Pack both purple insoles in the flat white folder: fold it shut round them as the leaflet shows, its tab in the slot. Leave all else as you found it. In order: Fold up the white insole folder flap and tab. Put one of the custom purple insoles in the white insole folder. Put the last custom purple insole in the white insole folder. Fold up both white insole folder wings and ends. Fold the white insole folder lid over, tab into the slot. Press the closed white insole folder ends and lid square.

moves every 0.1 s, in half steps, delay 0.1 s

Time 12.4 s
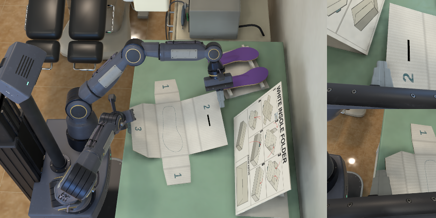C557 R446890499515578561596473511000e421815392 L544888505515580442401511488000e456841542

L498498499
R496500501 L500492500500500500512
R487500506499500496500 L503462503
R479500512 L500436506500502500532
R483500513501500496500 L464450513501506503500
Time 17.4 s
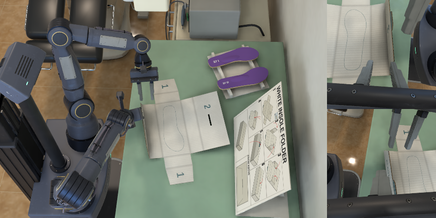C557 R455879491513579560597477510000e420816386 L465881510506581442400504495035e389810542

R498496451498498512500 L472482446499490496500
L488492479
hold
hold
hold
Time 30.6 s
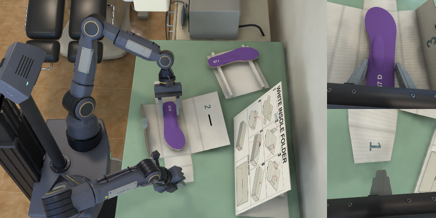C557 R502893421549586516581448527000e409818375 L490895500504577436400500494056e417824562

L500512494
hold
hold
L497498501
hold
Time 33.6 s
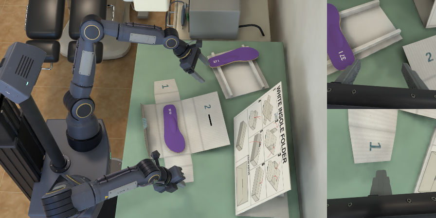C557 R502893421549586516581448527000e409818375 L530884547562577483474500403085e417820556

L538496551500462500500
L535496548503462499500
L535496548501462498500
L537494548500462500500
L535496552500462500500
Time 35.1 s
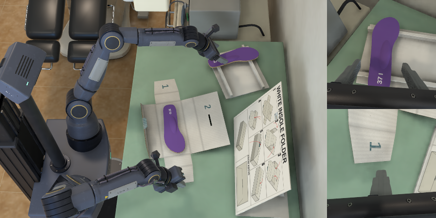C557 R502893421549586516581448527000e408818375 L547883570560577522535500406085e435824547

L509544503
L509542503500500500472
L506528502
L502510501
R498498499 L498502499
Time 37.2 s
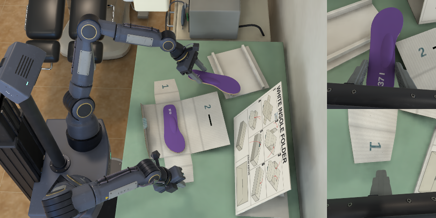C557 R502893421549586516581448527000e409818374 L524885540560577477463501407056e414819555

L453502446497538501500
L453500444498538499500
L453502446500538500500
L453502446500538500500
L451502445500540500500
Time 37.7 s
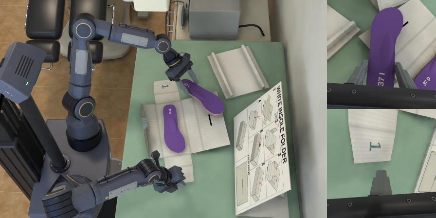C557 R502893421549586516581448527000e409818374 L512886526548577457434500425056e410818557

L453502446500540500500
L451502445500540500500
L450502447500538500500
L450502447500538500500
L450502447497538501500
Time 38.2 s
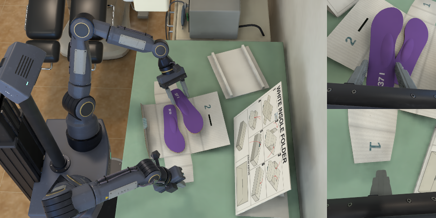C557 R502893421549586516581448527000e409818374 L500887512530577444412501453056e408818557

L451502450499538502500
L453502452500538500500
L470500471500524500500
hold
L498498499
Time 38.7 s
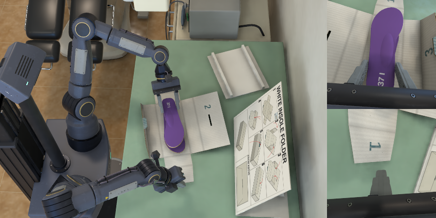C557 R502893421549586516581448527000e409818374 L490887501513577437402500479056e410819558

hold
L498500499
L498512499
L501526498
L501536496
L499532496500500500524
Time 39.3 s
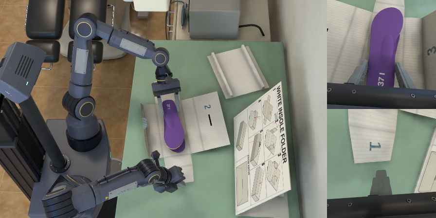C557 R502893421549586516581448527000e409818374 L490891501513577437402500479056e411820559

L499520497
hold
hold
hold
hold
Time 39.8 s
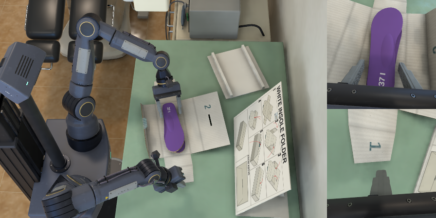C557 R502893421549586516581448527000e409818374 L491895501513577437402499479077e413821560

hold
hold
L497468509501500498504
L496440520
L493444534506500496494
L491468546513502492481
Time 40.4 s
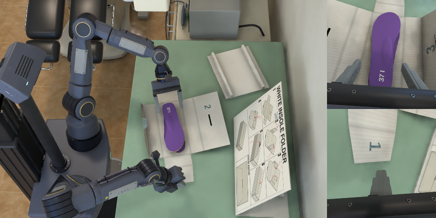C557 R502893421549586516581448527000e409818374 L490887503514577438402501479084e410819558

L490490560522502486500
L489506570527502482468
L488514572530502480500
L488514572532502481478
R501498498 L490514575532502481500
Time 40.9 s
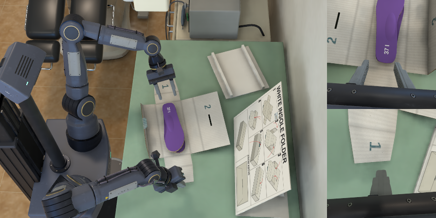C557 R502893421549586516581448527000e409818374 L488887520525586455403519483045e400814551

L490512575530502480487
L489512577530500480500
R498500499 L488512574530500480487
L488512574532502481500
L488510574532502481487
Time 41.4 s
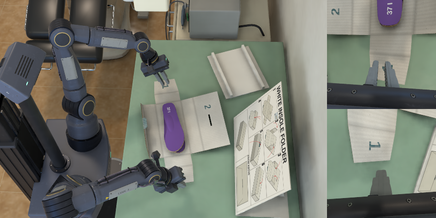C557 R502893421549586516581448527000e409818374 L485891540540589479408539492013e391809541

L489510577532502481500
L489508570529500482500
L492504544518500489500
L495500515
hold
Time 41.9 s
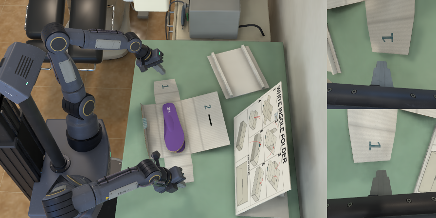C557 R502893421549586516581448527000e409818374 L483893555551586498414551503000e386808534

hold
R499512504 L499512496
R497524508 L501526492501500498500
R497532509 L501532490
R497528509500502500500 L501528492
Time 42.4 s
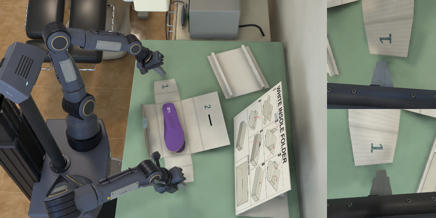C557 R502896422549586516581448527000e411819373 L483896554552586498414552503000e387808535

R497516509 L501516492
R497504509 L499506491
R499500510 L500502487
R498500512 L500502487
R497494508 L501496490
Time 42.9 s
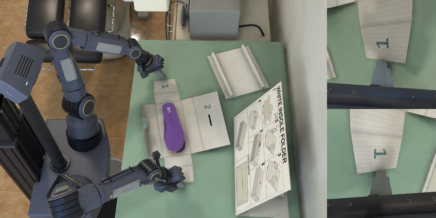C557 R502899425549586515582448526000e413819374 L484899552552586499415552503000e388808537

R498486506502498501500 L501486492
R498464512502490501500 L502466488498508499500e492496480
R497448520501482498500 L503450480498518499500
R495440534501476498500 L505440466498524499500
R494446538502476501500 L505448460498526499500
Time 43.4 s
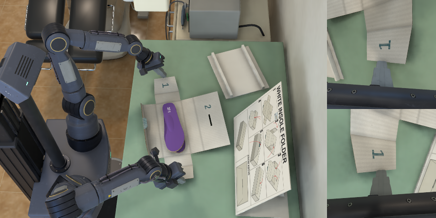C557 R502892427548586519579448532000e412819374 L484892550551586495415552510000e387808534

R498482512502482501500 L500482487498518499500
R504520476 L494522523
R503538461 L493538540
R502534463 L492534535
R499520477 L493520521
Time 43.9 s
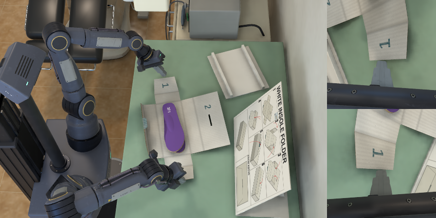C557 R502892425545586524576449540000e411820372 L484892552551586489416552518000e387808535

L495506509500500500500
R498498499
hold
R499500502 L499500497
R499502510 L502502488
R496502520 L503502478
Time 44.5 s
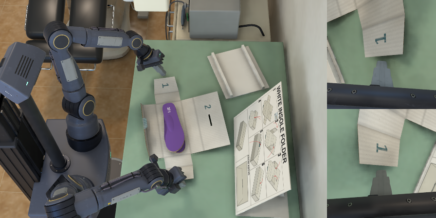C557 R502894423546586524576449540000e411821371 L484894554551586489416552518000e388808537

R494488523 L502488475
R494470523 L499470477
R494458530 L501460471
R494460538 L505460461
R492462550 L506462449
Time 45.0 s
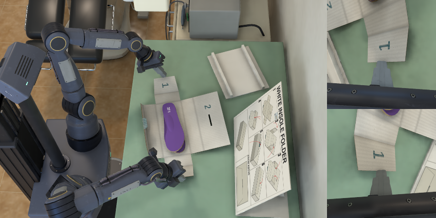C557 R501889428546586523576449540000e411819373 L484890549551586490416552518000e386808534

R491468558 L508468439e490498480
R491482564 L507482435
R490498566 L508498433
R490514566 L510514434
R492524561 L510530440
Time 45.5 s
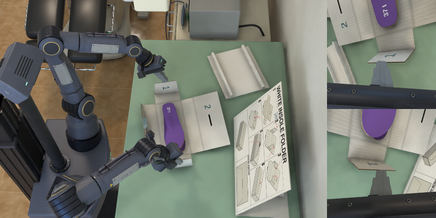C557 R499882442546586524576448540000e416819377 L486882534551585490417552518000e383807530

R494538551e542512512 L508544450
R495544540 L506548462
R495536528 L503536472
R496516513 L501516485
R500482481 L495480515
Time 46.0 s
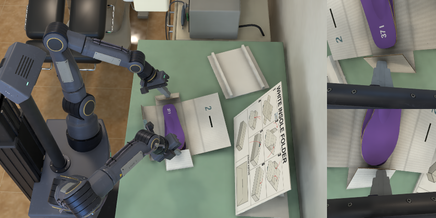C557 R498891455546586524576449540000e425821381 L489891522551586489416552518000e388808535

R503450453500504500500 L491448546500496500500
R508454420500514500500 L487452576500486500500
R508484412502522501500 L483484587500478500500e488496473
R504520432502526501500 L486520567498474499500e500496481
R496544461504528501500 L485544537496472501500
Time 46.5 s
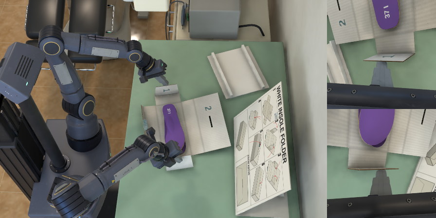C557 R500885441547586520579449533000e415818377 L486885535551586494415552510000e383807529

R491560484506528502500 L485562514494472500500
R489562496506526500500 L487562500494474500500
R491542501504516499500 L492540497496484499500
L494516498
L496500499
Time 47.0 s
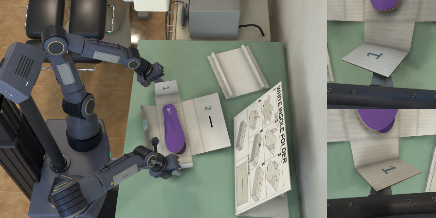C557 R498898436550585513585448512000e416818379 L484898540552585501415552489000e387807530

L498498499500500500500
hold
L499498497
R499502504500502500500 L499502489500498500500
R498504506498504499500 L502504482502496501500
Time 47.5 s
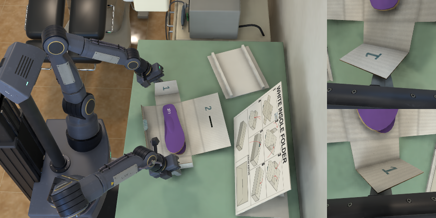C557 R498898436550585513585448512000e416818379 L484898539552585501415552488000e387807530

R498506506497504501500 L503506478502496501500
R498506506497504501500 L502506475502496501500
R499504510 L501504477
R497500514503500499500 L501500479
R497486514512496502500 L501486484488504498500
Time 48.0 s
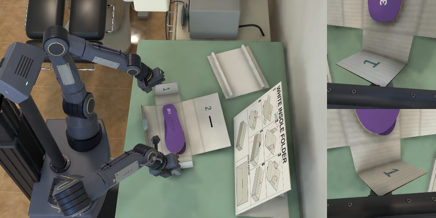C557 R498899438550586510585449510000e419818380 L484899535552586504415552486000e388807529

R497468514520490503500 L502470488478510497500
R497456520521484501500 L503460480479516495500
R497458528516480497500 L503460472487520496500
R497466535508474496500 L505466466496526494500
R495474540502470494500e515512486 L507476460499530496500
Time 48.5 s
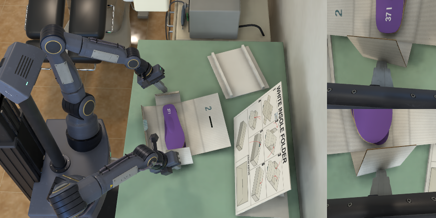C557 R498892442548584525585448512000e414818377 L485892530553584489415552488000e385807531

R494484544496470494500e526514492 L506484458506528496500
R493494546491474495500 L507494454509526499500
R494504549492482497500 L507504454509520499500
R494512544494488500500 L506512456504512499500
R495516532 L505516466502506501500
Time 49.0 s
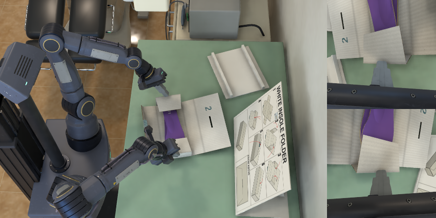C557 R497887452545583533577445532000e419820377 L487887520552583481417555509000e385808534

R497518522 L503520478
R499518510 L501518490
R499514497497500501500 L499516502
R501504473489500501500 L493506527509500503500
R503496448483500501500 L487498552518500504500
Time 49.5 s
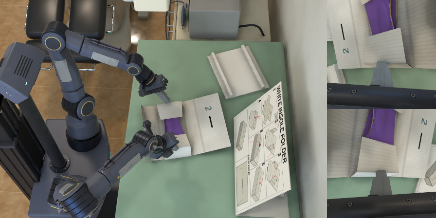C557 R496888458545583534576445534000e423821379 L488888513552583480417555512000e387808536

R506496432481500500500 L487496570517500506500
R510496427485500499500 L488496572513500504500e491498482
R516492427 L495492577e497498489
R520488429 L500490576
R513492454 L501494549
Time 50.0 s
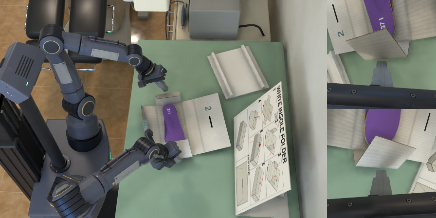C557 R499886443545586525576448540000e416819376 L486886529550586489416552518000e384808532

hold
hold
hold
L497498501
R494500500501502503500 L504498499499498502500
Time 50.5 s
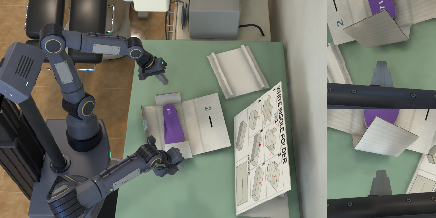C557 R500885437545586524576449540000e414819374 L487885535550586489416551518000e384808532

R463508502506504508500 L539496496491498508500
R429516504511508516500 L578494494481496513500
R412522504514510522500 L599490495476496515500
R410520505513510523500 L601488494476496515500
R408520505513508523500 L602488492476494515500
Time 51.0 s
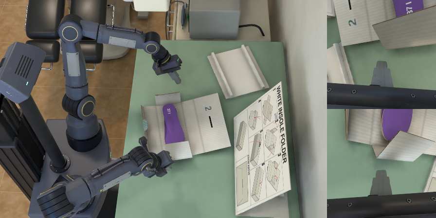C557 R487889437536589529584455532000e406816376 L503884535542588479411545509000e399813550

R407520507514508522500 L600490491478494516500
R418518517514510522500 L595494481478494516500
R430512531512508521500 L591498469476494515500
R445508551511506518500 L584504450476494515500
R459504566510506514500e534514469 L577510435478496514500
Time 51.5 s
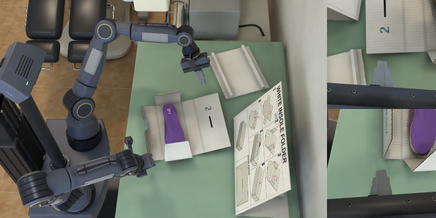C557 R466893443522590536593469520000e390811385 L528883530530587462405531496000e430831563

R468502578509504511500 L572514425478496514500
R473498580509504511500 L568514424478494514500
R476498585507504511500 L565514425478494514500
R479502582507504511500 L556516432482496511500
R485506582 L537520451489498507500
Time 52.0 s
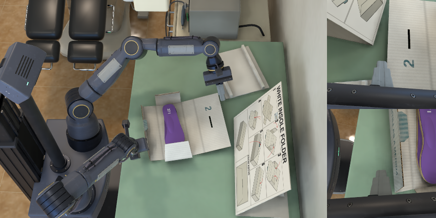C557 R459894463515590541596478515000e406815378 L546887511520582446402516488000e455847552

R493510578 L517522470495498503500
R496512581 L504522480
R497512577 L501522484
R498514575 L499524483
R500514570 L499522485
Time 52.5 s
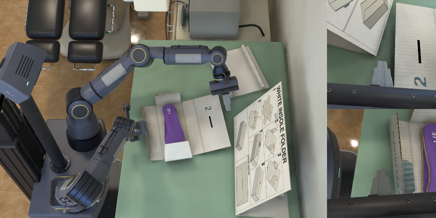C557 R458897484513590543597480514000e426818387 L551893503519580443402514486000e462853547

R498508544 L499512491
R498502518
hold
R499498497
hold
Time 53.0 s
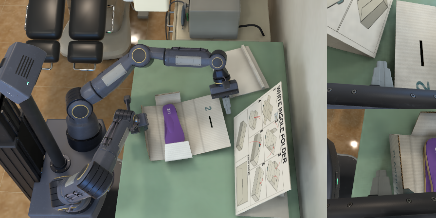C557 R458899492513589543597479514000e433819395 L551896502519580443402514486000e462854547

hold
R499498497
L497498497
R499498497
hold
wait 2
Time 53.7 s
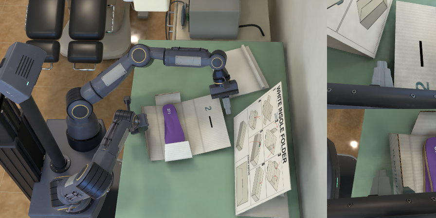C557 R458898492513589543597479514000e432819395 L550895502519580443402514486000e462853547

R506500500 L490498499
R512500502 L482498498
R514500503 L477498499
R512500502 L476494496
R508498501500502500500 L478476497
L478454497501500498510
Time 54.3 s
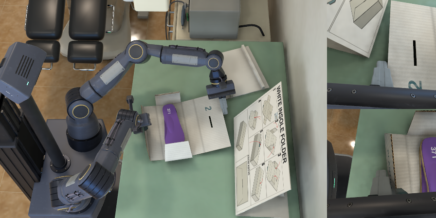C557 R461899492513589543597479514000e434820395 L547895501519580443402514486000e458850550

L475444494501502496506
L473442493499502496512
L466436493500500494500
L458434492503500492520
L452432492502502488500e450456517
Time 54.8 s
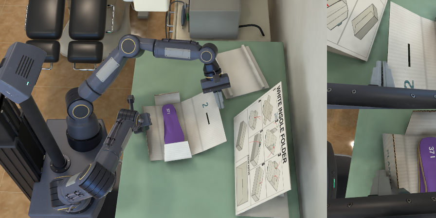C557 R461898492513590543597480513000e434820396 L541882501523579444403518486002e452842552

L448438491502502488525e445458519
L440448490501502490500
L436454491502500488511
L431458492503500484500
L430466489503500480510
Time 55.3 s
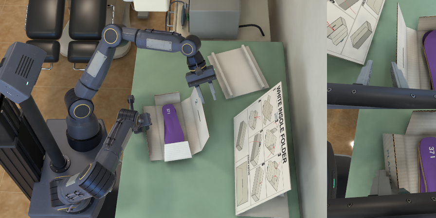C557 R461898492513589543597480513000e434820396 L528866499531577445405529486040e436830556

L434478490503500478500
L436488491504502476510
L444494492504502474500
L450500492504500474500
L468504495503500484500
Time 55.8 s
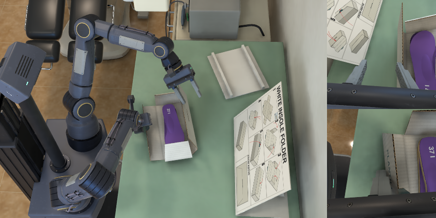C557 R461898492513589543597479513000e434820396 L511861496547571447413548488060e411818555

hold
R500500500
hold
L498500499499500502503
L497512497497500514500
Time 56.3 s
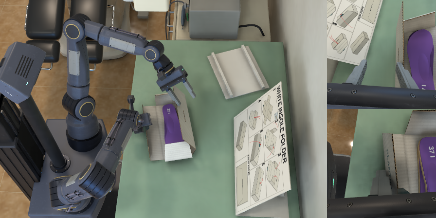C557 R461898492513589543597479513000e434820396 L508862496552568448417554488060e404815553

L495524496497500528507
L496532494496500537500
L497534497495500539505
L497532497494500536500
L499532497494500536505
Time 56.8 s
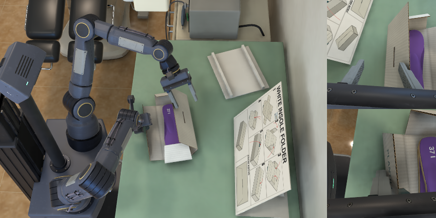C557 R461898492513589543597479513000e434820396 L507868496535576446407533487071e414819556

L499536497494500538500
L499538497495500539505
L499538497496500537500
L501536498494500536505
L501538498494500536500
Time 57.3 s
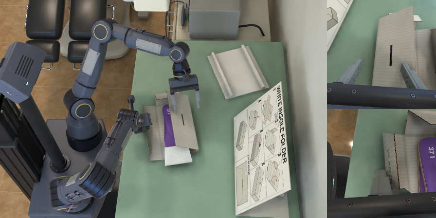C557 R461898492513589543597479513000e434820396 L507877495508581442401500486081e430827558

L499540497494500536504
L498540499496500537500
L496536499495500532493
L495522496497500520500
L493508496500498506485
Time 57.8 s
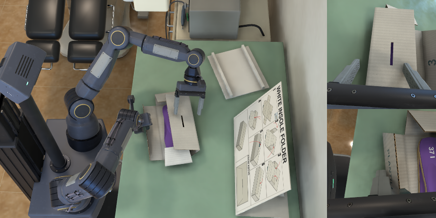C557 R461898492513589543597479513000e434820396 L507886495482576438406467487090e444838557

L489498494501498498500
L489498496501500496485
L489498494
L489498494501500498490
L491498495
